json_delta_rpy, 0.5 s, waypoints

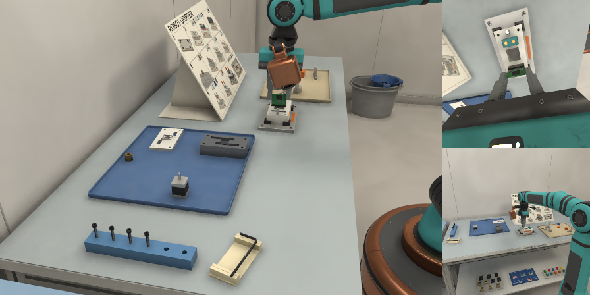R 574 203 89, 0 0 -100, -97 -23 0, 39. Camera 254 1189 495, 39 -78 -48, -90 -44 -2

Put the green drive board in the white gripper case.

{"arm": {"position": {"x": 0.1, "y": 0.3, "z": -13.1}, "rotation": {"roll": 0.1, "pitch": 0.0, "yaw": -0.5}, "grip": 0.26}}
